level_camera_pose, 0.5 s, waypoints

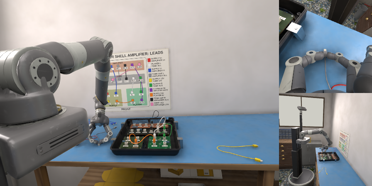R -266 428 800, 3 74 -67, -98 -12 -17, 6, tips 0 -16 158, 30 124 157, 0 13 160, -30 124 157. Base. Camera 437, -2 19 98, 100 8 0
R433607450503574433402488483006t500500500i500500500m500500500r500500500 B500500500

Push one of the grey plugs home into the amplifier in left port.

R433607450503574433402488483000t500505497i500486511m500491495r500489509
